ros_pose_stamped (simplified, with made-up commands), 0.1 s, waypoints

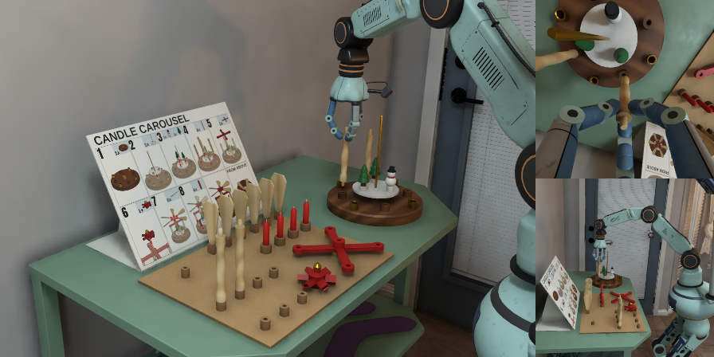R 536 -261 1021, 1 0 -100, 10 100 0, 12, tips 0 -14 146, 11 7 146, -13 7 146. Base. Camera -200 1002 1436, 58 -74 -35, -79 -62 2
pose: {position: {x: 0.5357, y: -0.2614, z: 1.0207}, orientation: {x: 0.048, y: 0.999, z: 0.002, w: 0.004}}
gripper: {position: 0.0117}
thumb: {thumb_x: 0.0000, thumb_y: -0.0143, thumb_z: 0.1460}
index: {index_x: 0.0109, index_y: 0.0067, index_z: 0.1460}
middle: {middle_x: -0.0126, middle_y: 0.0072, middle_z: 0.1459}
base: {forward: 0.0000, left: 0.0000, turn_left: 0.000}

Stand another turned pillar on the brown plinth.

pose: {position: {x: 0.5355, y: -0.2619, z: 1.0136}, orientation: {x: 0.045, y: 0.999, z: 0.004, w: 0.002}}
gripper: {position: 0.0000}
thumb: {thumb_x: 0.0000, thumb_y: -0.0030, thumb_z: 0.1406}
index: {index_x: -0.0039, index_y: -0.0023, index_z: 0.1372}
middle: {middle_x: 0.0027, middle_y: -0.0015, middle_z: 0.1366}
base: {forward: -0.0004, left: -0.0003, turn_left: 0.000}
